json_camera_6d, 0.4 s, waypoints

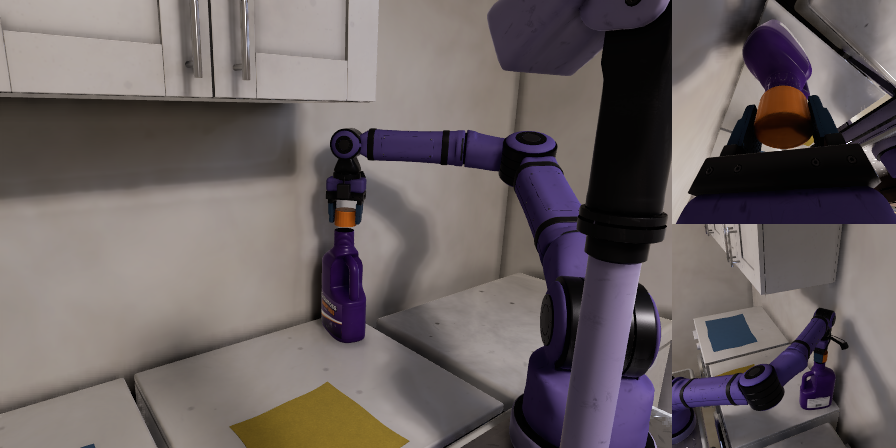R 25 -17 1187, -3 97 24, 98 7 -19, 56. Camera 584, 1 -97 -24
{"arm": {"position": [0.025, -0.017, 1.187], "rotation": [0.204, -0.230, 0.952, 0.979, 0.073, -0.192], "gripper": 0.056}}

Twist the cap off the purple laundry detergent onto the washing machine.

{"arm": {"position": [0.025, -0.017, 1.184], "rotation": [0.204, -0.229, 0.952, 0.979, 0.073, -0.192], "gripper": 0.046}}
